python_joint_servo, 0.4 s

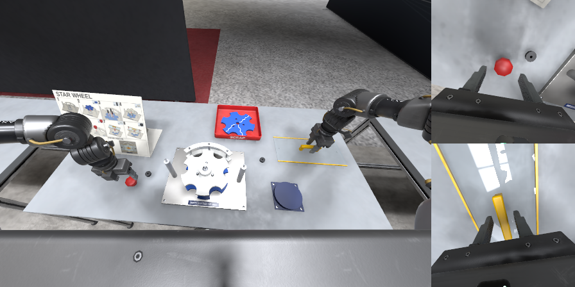R joints 90 49 -122 74 -59 8 31, 542 -494 24, 0 0 -100, -100 8 0, 45. L joints 96 60 -123 128 -66 -14 -23, 362 381 59, -1 0 -100, 6 -100 0, 70. Torso joints 786. Base. Head 0 54. Camera 123 0 639, 58 0 -81, 0 -100 0
right.servo_j([1.569, 0.862, -2.124, 1.286, -1.030, 0.148, 0.548])
right.gripper.move(0.045)
left.servo_j([1.669, 1.054, -2.144, 2.228, -1.146, -0.243, -0.408])
left.gripper.move(0.070)
torso.move(0.786)
base.move(0.000, 0.000, 0.000)
head.move(-0.001, 0.948)

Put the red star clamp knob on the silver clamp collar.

right.servo_j([1.570, 0.862, -2.124, 1.287, -1.031, 0.148, 0.549])
left.servo_j([1.645, 1.053, -2.145, 2.214, -1.127, -0.263, -0.423])
